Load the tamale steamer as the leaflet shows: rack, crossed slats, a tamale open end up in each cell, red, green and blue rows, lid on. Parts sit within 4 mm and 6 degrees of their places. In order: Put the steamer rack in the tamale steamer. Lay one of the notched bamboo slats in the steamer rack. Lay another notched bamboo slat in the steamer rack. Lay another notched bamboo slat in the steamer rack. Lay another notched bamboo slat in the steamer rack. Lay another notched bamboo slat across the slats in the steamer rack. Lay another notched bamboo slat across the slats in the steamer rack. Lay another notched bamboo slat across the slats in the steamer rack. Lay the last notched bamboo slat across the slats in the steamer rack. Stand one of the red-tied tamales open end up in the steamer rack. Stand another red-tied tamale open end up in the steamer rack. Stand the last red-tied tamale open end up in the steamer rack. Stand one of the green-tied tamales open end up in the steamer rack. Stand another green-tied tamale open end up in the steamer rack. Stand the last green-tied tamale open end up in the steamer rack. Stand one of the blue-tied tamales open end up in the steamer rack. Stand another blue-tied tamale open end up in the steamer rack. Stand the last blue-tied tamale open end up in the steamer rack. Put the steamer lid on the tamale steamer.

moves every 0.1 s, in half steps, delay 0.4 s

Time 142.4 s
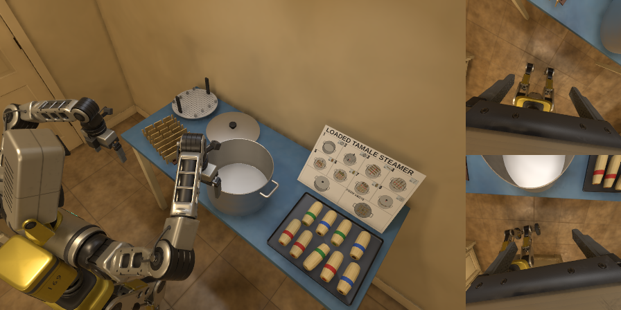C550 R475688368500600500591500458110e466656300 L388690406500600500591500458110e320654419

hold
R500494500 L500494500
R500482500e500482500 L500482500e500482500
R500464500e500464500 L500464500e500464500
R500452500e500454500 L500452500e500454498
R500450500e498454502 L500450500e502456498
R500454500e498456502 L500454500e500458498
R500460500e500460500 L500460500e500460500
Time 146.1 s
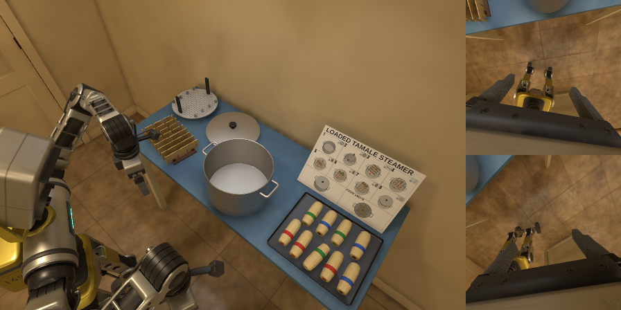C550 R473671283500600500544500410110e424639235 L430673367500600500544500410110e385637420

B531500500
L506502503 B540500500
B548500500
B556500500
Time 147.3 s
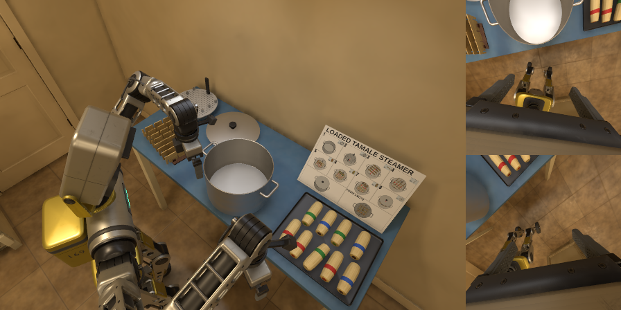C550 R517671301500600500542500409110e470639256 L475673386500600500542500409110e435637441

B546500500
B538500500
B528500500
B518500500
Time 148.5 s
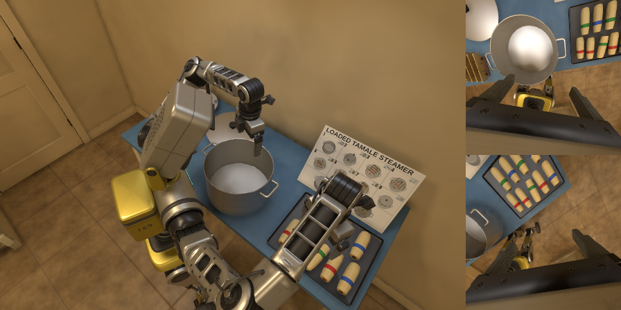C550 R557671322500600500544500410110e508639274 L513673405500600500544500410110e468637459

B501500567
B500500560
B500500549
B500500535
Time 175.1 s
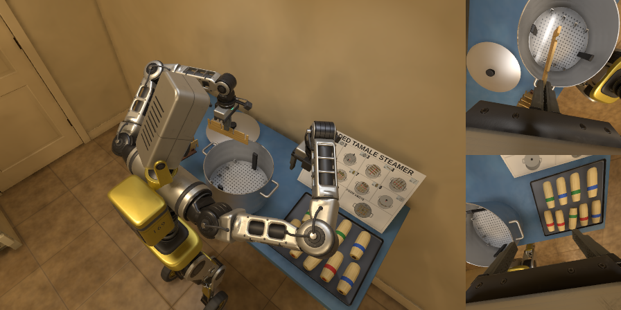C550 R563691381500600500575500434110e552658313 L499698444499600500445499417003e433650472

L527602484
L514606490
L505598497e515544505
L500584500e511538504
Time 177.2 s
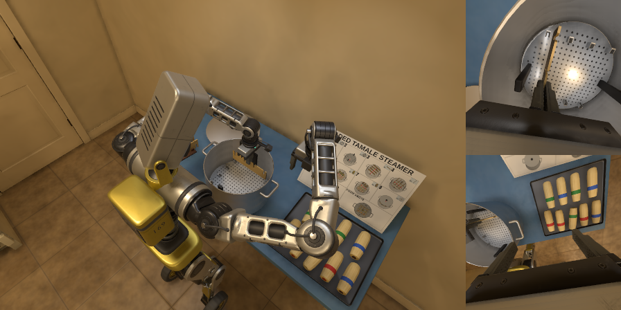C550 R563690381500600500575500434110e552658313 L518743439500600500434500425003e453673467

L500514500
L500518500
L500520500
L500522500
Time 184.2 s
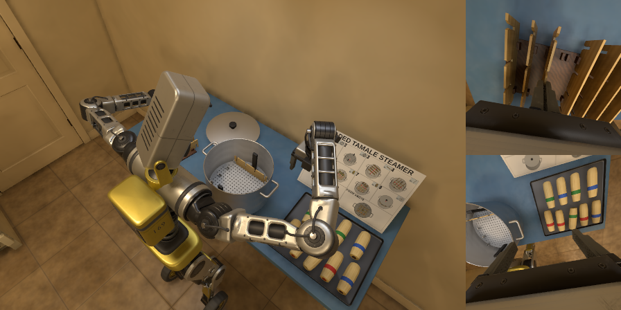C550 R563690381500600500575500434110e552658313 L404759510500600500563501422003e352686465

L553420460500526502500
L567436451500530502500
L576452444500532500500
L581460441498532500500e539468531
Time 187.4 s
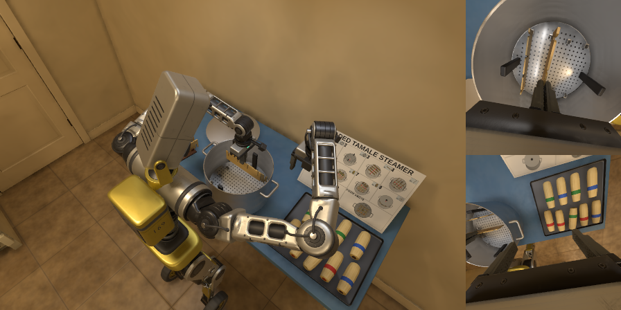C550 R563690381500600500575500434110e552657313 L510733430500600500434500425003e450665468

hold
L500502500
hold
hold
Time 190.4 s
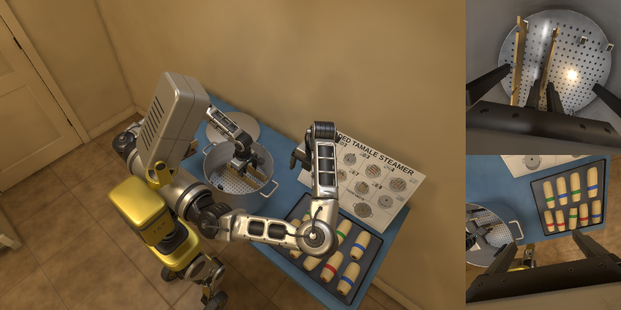C550 R563690381500600500575500434110e552658313 L510753430500600500434500425014e453675468

L456414535500478500500
L439436549500474500500
L428458557500472500500
L420478564500472502500
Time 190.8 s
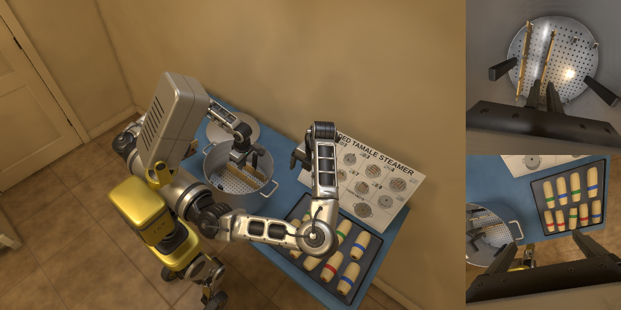C550 R563690381500600500575500434110e552658313 L508738431500600500437500423016e449668469

L416494565500472502500e401494532
L414502565500472502500e398498525
L416504565500472500500e397508521
L416506565500472500500e396514515
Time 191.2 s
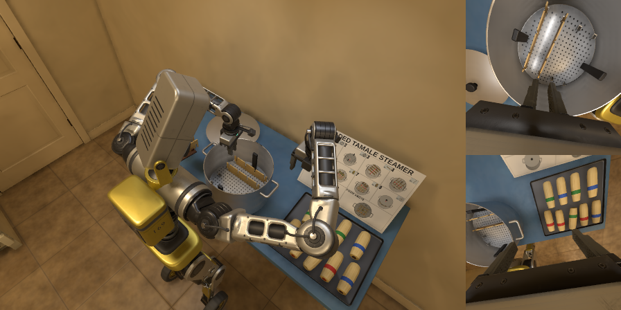C550 R563691381500600500575500434110e552658313 L494723442501600500454501411020e429659478

L416508567500472502500
L416506565500472502500
L416506565500472502500
L416506565502472500500
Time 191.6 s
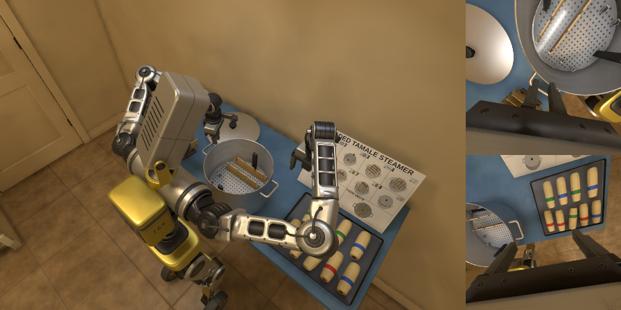C550 R563690381500600501575501434110e552658313 L476723456501600500474500403020e406661483

L416506565502472500500e408528478
L416506565500472502500e415528473
L418506567500472502500e422532471
L418506567502472500500e428534468
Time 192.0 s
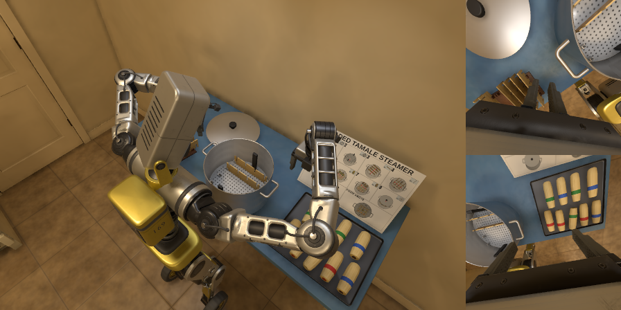C550 R563690381500600500575500434110e552658313 L458724471500600500495500400020e384667482

L416506565502470500500
L416506565500470502500
L416506567500472502500
L418506567502472500500
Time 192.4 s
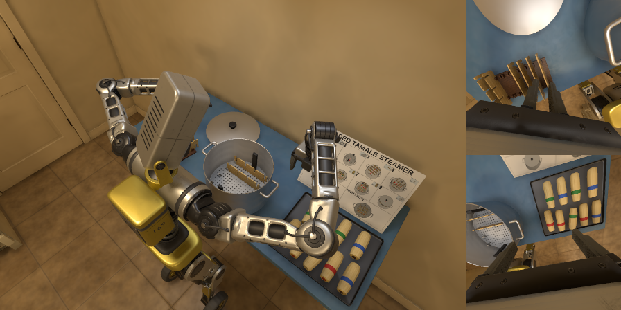C550 R563691381500600500575500434110e552658313 L442726483500600500513500401020e370672477

L418508565502472500500
L418518563500472502500
L423532560500472502500
L434554552502476500500
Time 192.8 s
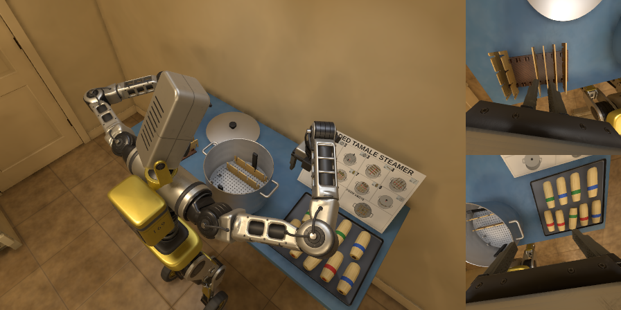C550 R563690381500600500575500434110e552658313 L424727497500600499535499406020e357679470

L449576540502480500500
L469588525502486500500
L486588512500492500500
L495566503
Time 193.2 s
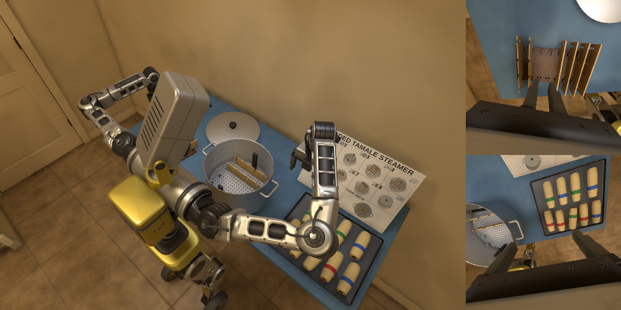C550 R563690381500600500575500434110e552658313 L404733512500600499556499417020e351685464

L500538500
L502516500502500500500
hold
hold
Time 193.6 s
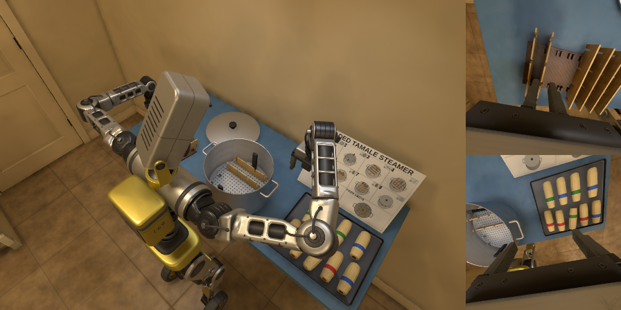C550 R563690381500600500575500434110e552658313 L398749517500600499563500422020e351685464

hold
L500514500
L500530500
L500534500
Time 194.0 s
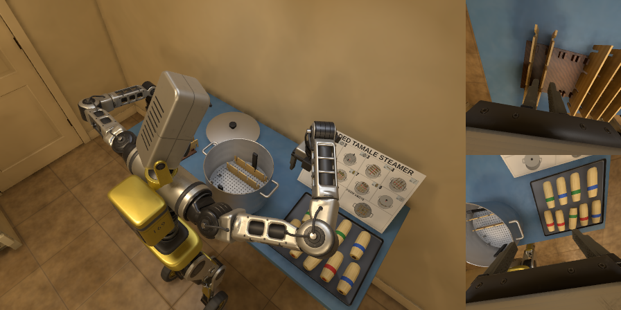C550 R563690381500600500575500434110e552658313 L398754517500600500563500422020e351685464

L500530500
L500522500
L500516500
L500508500
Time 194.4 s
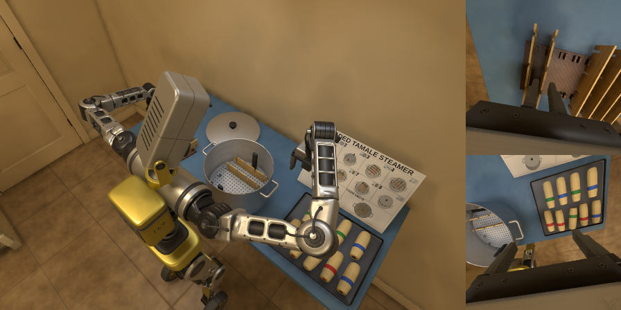C550 R563690381500600500575500434110e552658313 L398757517500600500563500422020e352685465

hold
hold
L500500500500500500480
hold
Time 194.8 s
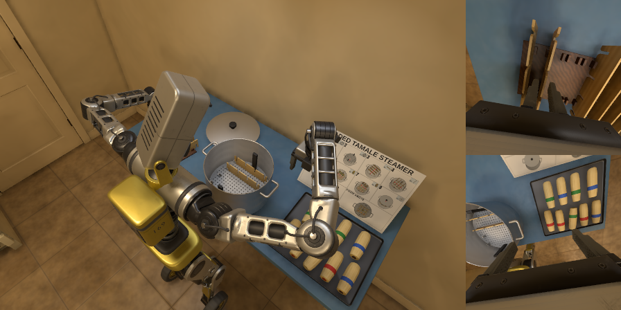C550 R563690381500600500575500434110e552658313 L398762517500600500563500422020e353685466

hold
hold
L500488500
L500466500
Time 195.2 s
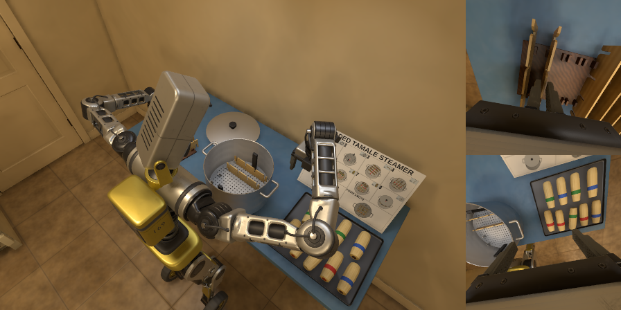C550 R563690381500600500575500434110e552658313 L398763517500600500563500422003e353686466

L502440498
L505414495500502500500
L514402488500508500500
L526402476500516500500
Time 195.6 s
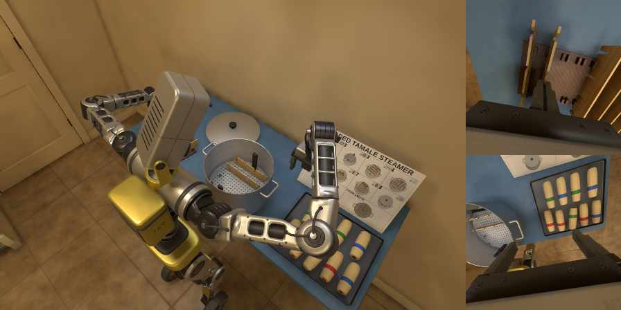C550 R563690381500600500575500434110e552658313 L398761517500600500563500422003e352686466

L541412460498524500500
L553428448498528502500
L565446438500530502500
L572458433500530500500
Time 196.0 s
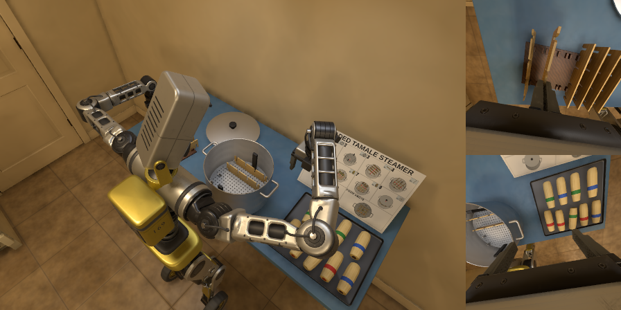C550 R563690381500600500575500434110e552658313 L401742515500600501560500420004e350685463

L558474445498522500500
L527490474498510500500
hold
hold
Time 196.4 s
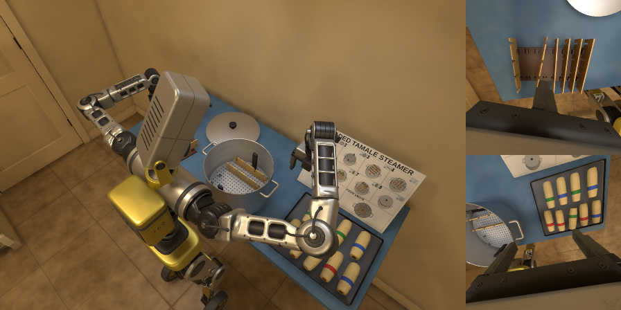C550 R563690381500600500575500434110e552658313 L413728503500600501542501409000e352684465

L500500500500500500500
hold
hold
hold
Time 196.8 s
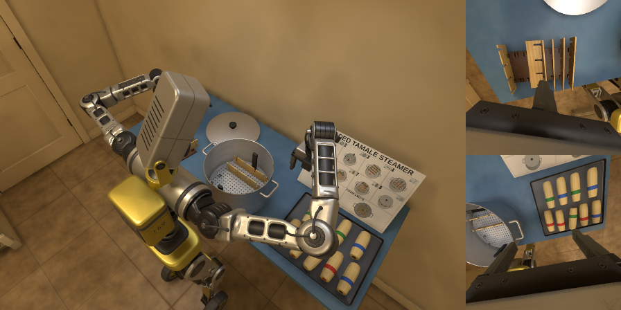C550 R563690381500600500575500434110e552658313 L418725498500600500535500406000e354682467

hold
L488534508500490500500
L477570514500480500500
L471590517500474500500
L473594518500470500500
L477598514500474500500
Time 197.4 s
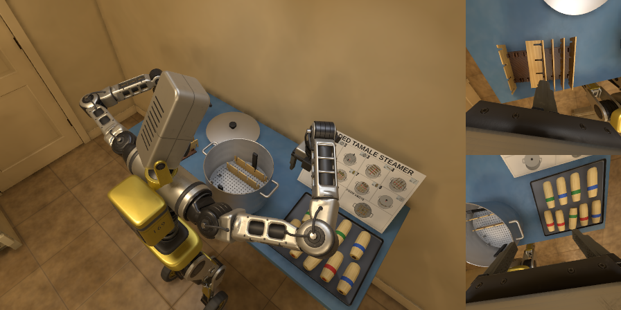C550 R563690381500600500575500434110e552658313 L418725498500600500535500406000e354682467

L484598511500480498500
L491588507
L496572501500496500500
L500546500
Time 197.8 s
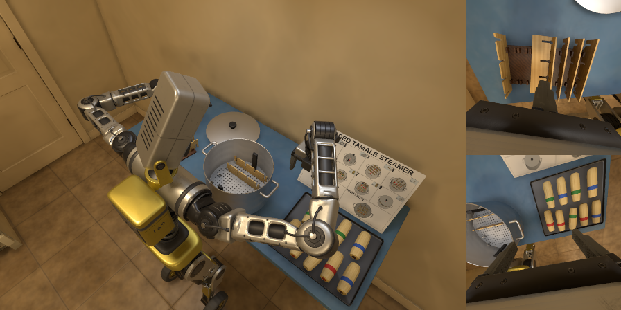C550 R563690381500600500575500434110e552658313 L413743502499600500551500414000e351685465

L500524500
L500508500
L500502500
hold
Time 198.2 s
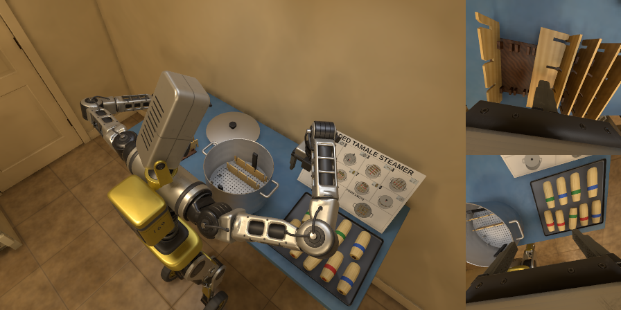C550 R563690381500600500575500434110e552658313 L410762503500600500559500419000e353686466

hold
hold
hold
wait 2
L500504500
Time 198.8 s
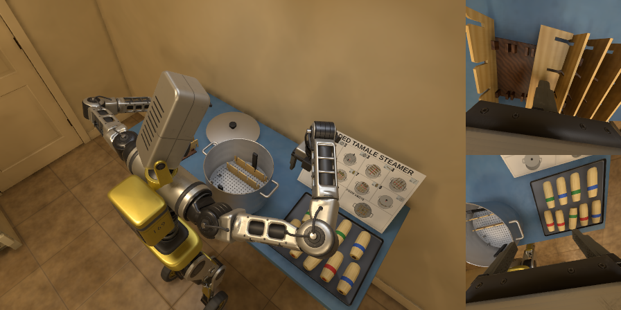C550 R563690381500600500575500434110e552658313 L410765503500600500559500419000e353686467

L500506500
L500506500
L500506500
L500506500
L500506500
L500506500
L498506502
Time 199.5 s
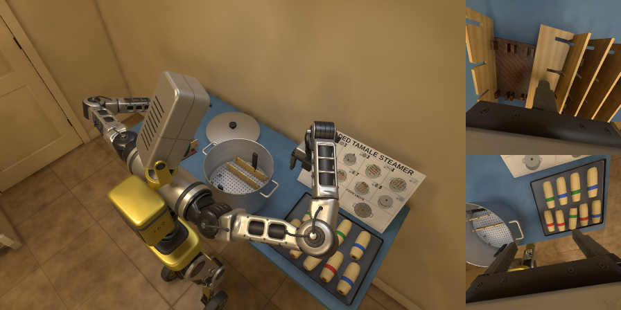C550 R563690381500600500575500434110e552658313 L410766503500600500559500419000e354686467

L495506505
L492506509
L490506512
L487504516
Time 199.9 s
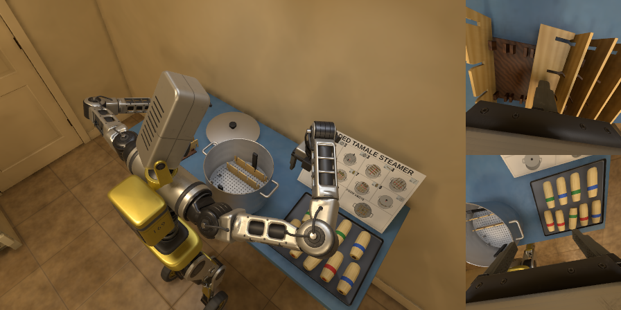C550 R563690381500600500575500434110e552658313 L410767503500600500559500419000e354686467

L487504518
L485506518
L485508518
L485508516
